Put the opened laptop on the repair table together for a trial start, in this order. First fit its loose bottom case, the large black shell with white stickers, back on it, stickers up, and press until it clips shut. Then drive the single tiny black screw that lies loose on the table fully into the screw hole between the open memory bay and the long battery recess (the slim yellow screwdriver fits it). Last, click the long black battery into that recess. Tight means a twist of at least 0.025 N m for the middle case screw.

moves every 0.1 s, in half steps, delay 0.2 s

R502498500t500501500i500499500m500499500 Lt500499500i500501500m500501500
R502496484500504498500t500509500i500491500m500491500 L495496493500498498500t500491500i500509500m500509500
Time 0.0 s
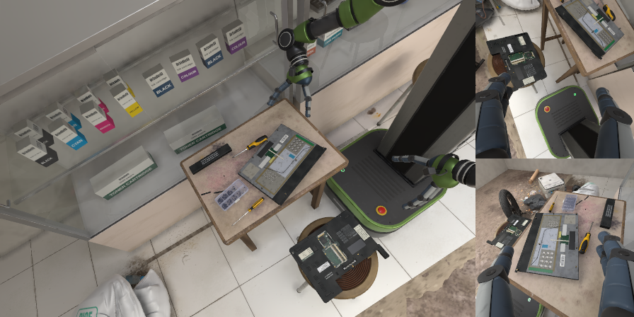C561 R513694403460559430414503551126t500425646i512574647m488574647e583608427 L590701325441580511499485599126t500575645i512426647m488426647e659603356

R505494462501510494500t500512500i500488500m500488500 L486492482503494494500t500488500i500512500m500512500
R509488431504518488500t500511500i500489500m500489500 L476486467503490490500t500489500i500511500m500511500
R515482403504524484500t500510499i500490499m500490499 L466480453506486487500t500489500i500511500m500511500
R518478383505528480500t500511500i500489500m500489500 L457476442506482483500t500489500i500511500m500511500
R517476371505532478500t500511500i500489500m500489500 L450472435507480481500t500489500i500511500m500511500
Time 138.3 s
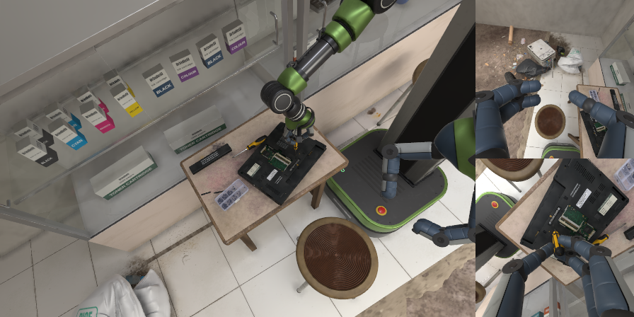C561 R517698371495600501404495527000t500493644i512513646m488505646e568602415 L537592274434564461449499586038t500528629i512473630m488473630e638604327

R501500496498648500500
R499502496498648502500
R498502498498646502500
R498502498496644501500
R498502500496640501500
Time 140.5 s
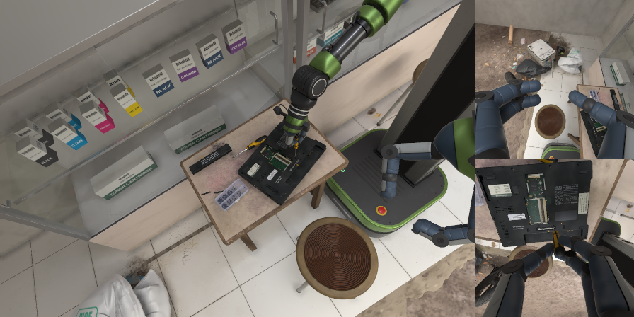C561 R515697370502600505564495577000t500492644i512513646m488505646e588604428 L537593274434564461449499586038t500528629i512473630m488473630e638604327

R504498501498400500500
R504498501498382500500
R504498501498366500500t500510496m500497499
R504498501498356500500t500511495i500485494m500496499
R504498501498350500500t500513494i500484493m500495498
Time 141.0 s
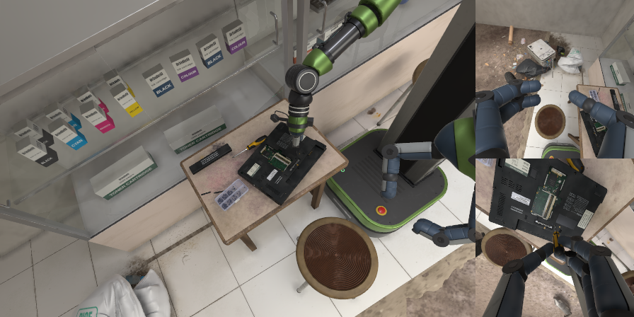C561 R516697370499600506504494600000t500492645i512513646m488505646e584604425 L537592274434564461449499586038t500528629i512473630m488473630e638604327

R506498503498348498500
R505498505498348498500
R505498507501348496500
R503498508500348498500
R501496508502348498500
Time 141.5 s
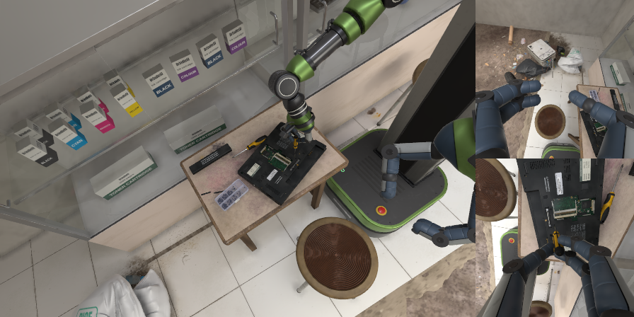C561 R517697370494600502421494561000t500493644i512513646m488505646e574603419 L537593274434564461449500586038t500528629i512473630m488473630e638604327

R501498508502348498500
R499498508504348499500
R499498506502348500500
R497498506502348500500
R497496504502348500500
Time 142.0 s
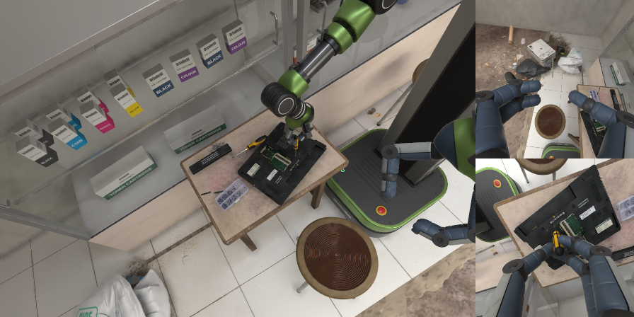C561 R517697371496600495409494460000t500493644i512513646m488505646e566601412 L537593274434564461449500586038t500528629i512473630m488473630e638604327

R496498503502348500500
R496498501502348500500
R498498502502348500500
R498498500502348502500
R498498500500348502500
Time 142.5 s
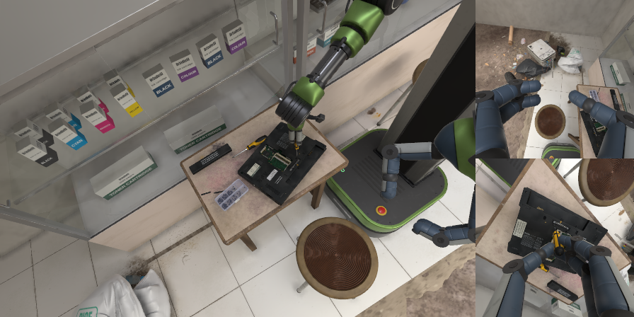C561 R516697372503600494503494400000t500493644i512513646m488505646e572602412 L537593274434564461449499586038t500528629i512473630m488473630e638604327

R498498498500348502500
R498498498500348502500
R501498496498348502500
R501500496497358504500
R501500496496374503500
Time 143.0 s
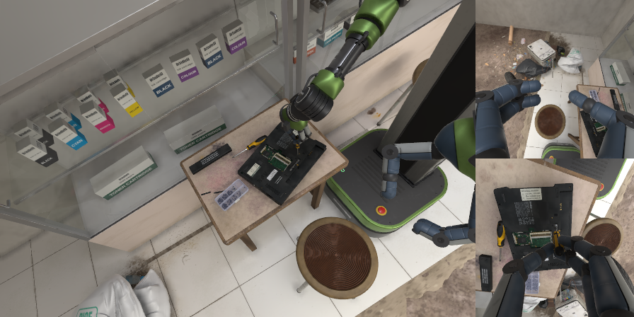C561 R515697371507600500589494455000t500493644i512513646m488505646e582604422 L537592274434564461449499586038t500528629i512473630m488473630e638604327

R498500498496396503500
R499500496496418503500
R498500498498438502500
R498500498498456502500
R500500500498472500500t500508496i500487495m500499499
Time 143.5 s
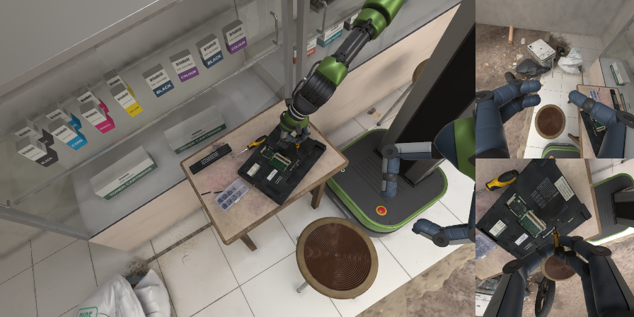C561 R515697370505600504594494533000t500493644i512513646m488505646e587604427 L537592274434564461449499586038t500528629i512473630m488473630e638604327

hold
hold
R502500502500498502500
hold
hold
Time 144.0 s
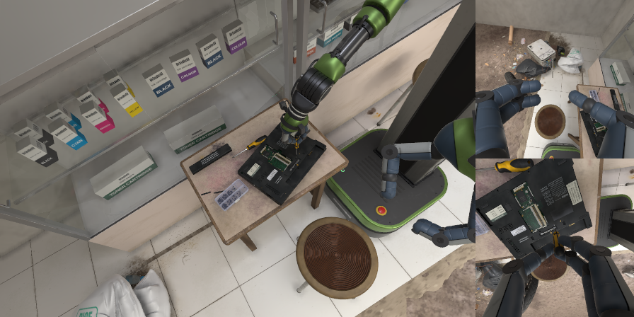C561 R515697370504600504588494548000t500492644i512514646m488505646e588604427 L537593274434564461449499586038t500528629i512473630m488473630e638604327

hold
hold
R500498498
R498498498
R498500498
R498504500
